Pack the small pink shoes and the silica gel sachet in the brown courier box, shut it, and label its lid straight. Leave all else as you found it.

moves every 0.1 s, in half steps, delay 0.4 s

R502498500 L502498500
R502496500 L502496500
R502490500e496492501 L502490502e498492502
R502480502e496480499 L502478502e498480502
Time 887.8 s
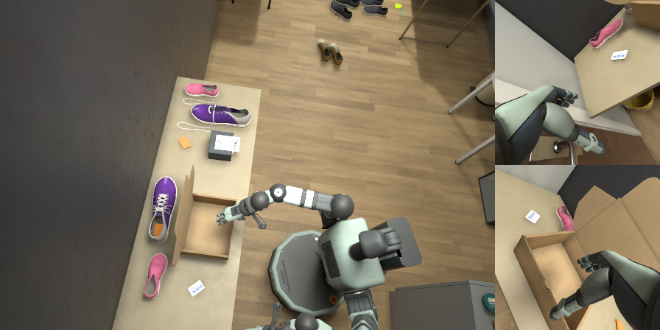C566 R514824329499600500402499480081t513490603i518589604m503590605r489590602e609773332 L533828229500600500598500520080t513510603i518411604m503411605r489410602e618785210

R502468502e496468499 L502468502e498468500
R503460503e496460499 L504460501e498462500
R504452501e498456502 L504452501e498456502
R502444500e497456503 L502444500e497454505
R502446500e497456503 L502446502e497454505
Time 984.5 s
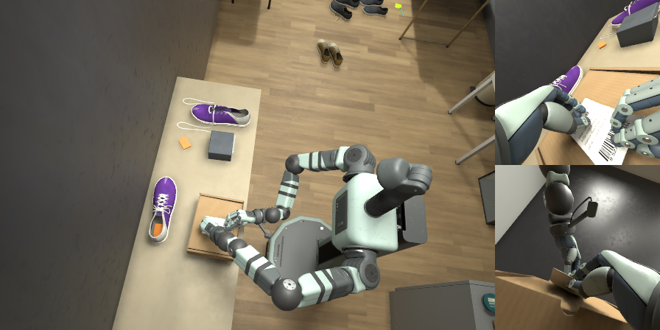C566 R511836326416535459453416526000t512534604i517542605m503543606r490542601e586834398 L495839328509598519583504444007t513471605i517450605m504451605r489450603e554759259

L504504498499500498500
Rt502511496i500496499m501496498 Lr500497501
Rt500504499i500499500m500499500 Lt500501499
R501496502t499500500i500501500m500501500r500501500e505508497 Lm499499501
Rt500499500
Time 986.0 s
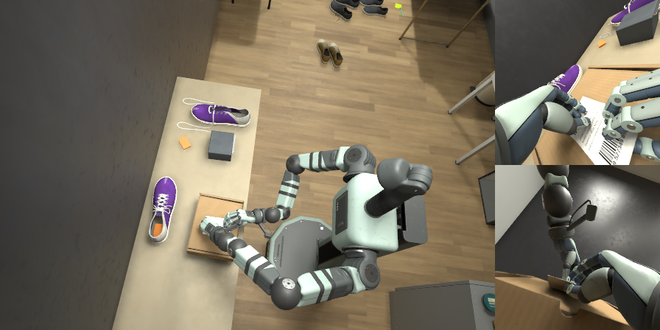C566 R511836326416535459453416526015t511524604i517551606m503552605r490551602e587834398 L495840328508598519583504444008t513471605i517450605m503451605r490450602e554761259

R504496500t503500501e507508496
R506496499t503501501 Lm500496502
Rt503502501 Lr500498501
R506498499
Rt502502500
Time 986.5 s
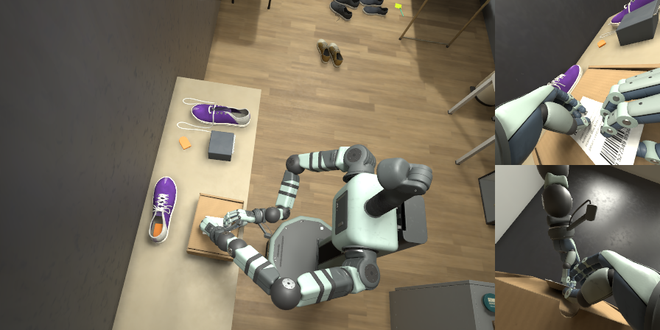C566 R511836326416535459453416526021t511520604i518553605m504554605r490553602e587834398 L495840328508598519583504444008t513471605i517450605m503451605r489450602e554760259

Rt499503500
R503500501 Lm500496501
Rt498503499
R504498500e510510497
Rt500501500e512512496
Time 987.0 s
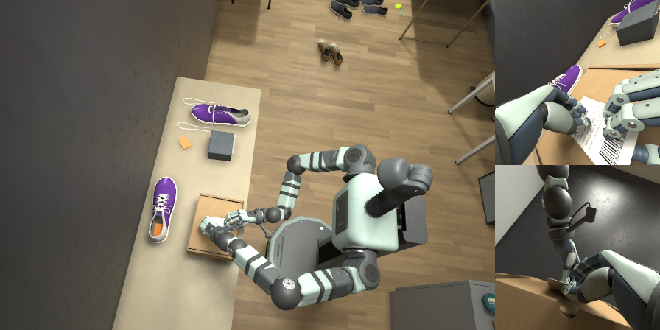C566 R512836326416535459453416526019t514522605i518553605m504554605r490553602e588835398 L495840328508598519583504444008t513471605i517450605m503451605r489449602e554760259

hold
hold
R503500501
Lm500498501
Lr500499500
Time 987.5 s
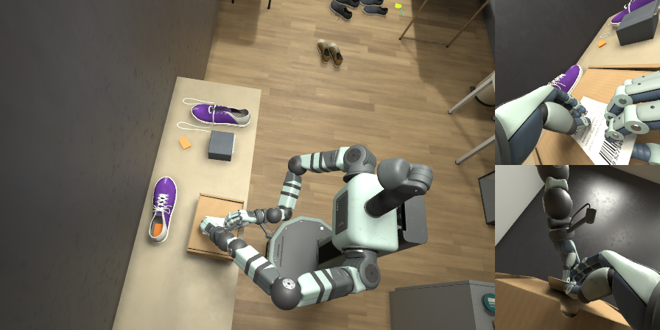C566 R512836326416535459453416526016t513525604i518553605m504554605r490553602e589837398 L495840328508598519583504444009t513471605i517450605m504449605r489449602e554760259

hold
hold
R518498504t500498500i500502500m500502500r500503500e513510502
R532496510e525520509
R537496530t500499500e534518529
R529496555e529504550
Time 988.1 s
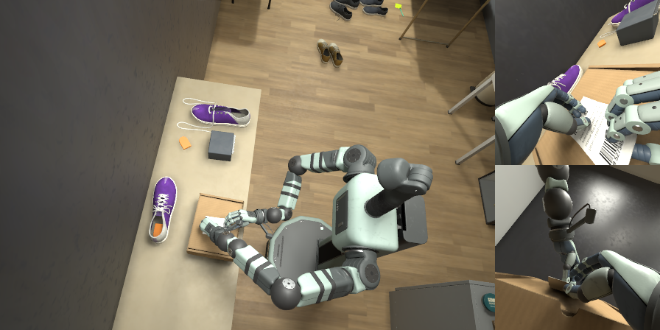C566 R512836326416535459453416526016t513525605i518553605m504554605r490553602e589837398 L494840328508598519583504444008t513471605i517450605m504450605r490450602e554761259

R514496581e524484574 Lm499499501
R500498593
R490508578 Lr500500501
R485518549
R485518519 Lm500499502
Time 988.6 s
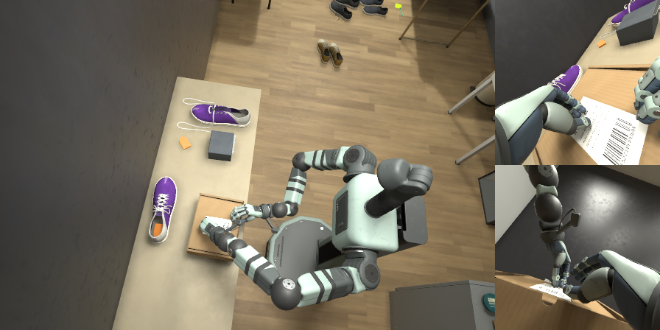C566 R519835334416535459453416526019t513524605i518555605m504555605r490556602e596840404 L495840328508598519583504444009t513471605i517450605m504449605r489449602e554761259

R489514506
R494510501500502500500 L504504498
Rt499499500
Lr500501499
R495508498501500502500t498498500 Lm501500500
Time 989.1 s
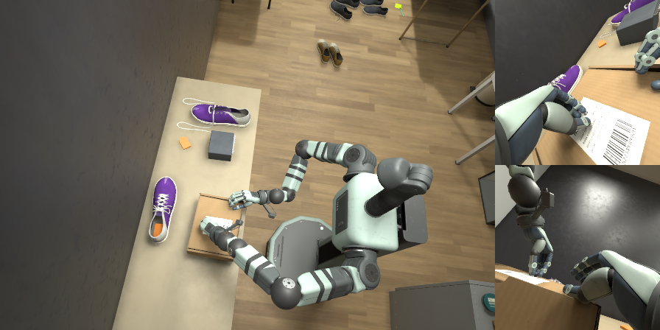C566 R516838348416534459453416526019t513524605i518555605m504555605r490556602e598835417 L494840328508598519583504444008t513471605i517450605m503450606r490450603e554760259

hold
Rt498498500 Lm500499499
Rt497498500 L504504498
R497508499 L516504496m500499500
Rt497497499 L529504491
L545506487
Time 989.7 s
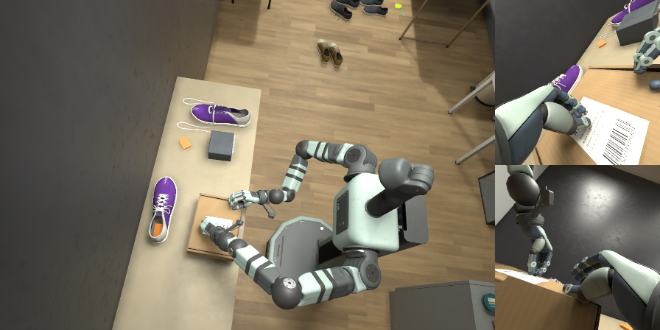C566 R515838348416535459453416527018t514524605i518555605m504555605r490556602e598835417 L495840328508598519583504444008t513471605i517450605m504450606r490450602e554761260

Rt497497500 L557504483m500501500
L563504482
L562504485
Rt497497500 L555502493
Rt498497500 L546502505m500500501r500499500
